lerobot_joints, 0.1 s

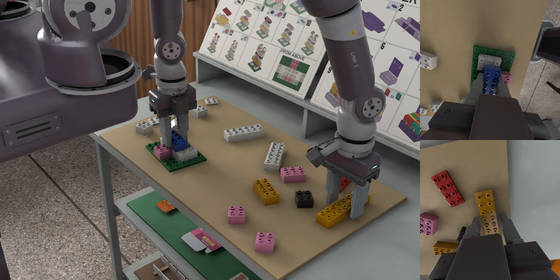R joints 19 69 23 66 1 23 -21, 478 -335 33, 0 1 -100, 2 -100 -1, 48. L joints -25 45 47 85 -4 3 -68, 350 54 53, 1 0 -100, -99 13 0, 30. Torso joints 830. Base. Camera -222 -811 639, 53 68 -50, 79 -62 -1
{"right_j1.pos": 19.3, "right_j2.pos": 68.5, "right_j3.pos": 22.7, "right_j4.pos": 66.1, "right_j5.pos": 0.8, "right_j6.pos": 22.8, "right_j7.pos": -21.2, "right_grip.pos": 52, "left_j1.pos": -25.0, "left_j2.pos": 45.0, "left_j3.pos": 47.0, "left_j4.pos": 85.2, "left_j5.pos": -4.2, "left_j6.pos": 2.5, "left_j7.pos": -68.3, "left_grip.pos": 32, "t1.pos": 830.0, "forward.pos": 0.0, "left.pos": 0.0, "turn_left.pos": 0.0}

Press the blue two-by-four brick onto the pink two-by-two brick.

{"right_j1.pos": 19.2, "right_j2.pos": 69.0, "right_j3.pos": 22.8, "right_j4.pos": 65.8, "right_j5.pos": 0.7, "right_j6.pos": 22.4, "right_j7.pos": -21.0, "right_grip.pos": 52, "left_j1.pos": -24.7, "left_j2.pos": 45.4, "left_j3.pos": 46.5, "left_j4.pos": 85.8, "left_j5.pos": -2.6, "left_j6.pos": 2.0, "left_j7.pos": -70.1, "left_grip.pos": 22, "t1.pos": 829.4, "forward.pos": -0.1, "left.pos": 0.1, "turn_left.pos": 0.0}
